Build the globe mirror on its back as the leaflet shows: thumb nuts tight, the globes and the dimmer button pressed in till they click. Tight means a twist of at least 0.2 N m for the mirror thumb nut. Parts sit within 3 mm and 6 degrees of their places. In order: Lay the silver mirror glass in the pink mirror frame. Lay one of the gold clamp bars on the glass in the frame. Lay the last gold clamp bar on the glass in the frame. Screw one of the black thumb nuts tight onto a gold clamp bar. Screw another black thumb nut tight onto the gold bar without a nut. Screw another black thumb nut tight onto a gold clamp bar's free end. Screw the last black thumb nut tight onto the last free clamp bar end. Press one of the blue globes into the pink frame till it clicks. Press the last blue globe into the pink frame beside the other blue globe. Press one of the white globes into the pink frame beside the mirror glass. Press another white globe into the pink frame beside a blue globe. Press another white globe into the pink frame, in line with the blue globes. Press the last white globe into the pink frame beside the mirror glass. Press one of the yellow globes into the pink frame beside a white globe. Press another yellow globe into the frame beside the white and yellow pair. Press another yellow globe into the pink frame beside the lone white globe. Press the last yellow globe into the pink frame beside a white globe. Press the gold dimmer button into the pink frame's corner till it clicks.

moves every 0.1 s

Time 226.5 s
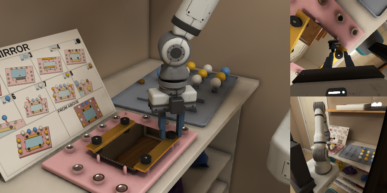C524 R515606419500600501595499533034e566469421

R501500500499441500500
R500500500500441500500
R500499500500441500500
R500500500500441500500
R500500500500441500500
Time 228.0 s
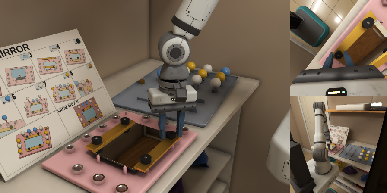C524 R515606419501600500405501469034e566469421

R500500500500441500500
R500500500500441500500
R500499500499441500500
R500500500499444500500
R500500500500464500500
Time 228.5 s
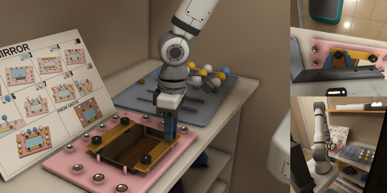C524 R515606419501600500474500403034e566469421

R500500500500485500500
hold
R500500500500500500466
R500500500
hold
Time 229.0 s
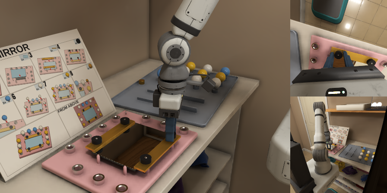C524 R515606419501600500480501402027e566469421

hold
hold
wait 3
R500499500500523500500
R500499500500546501500
R500500500500559501500
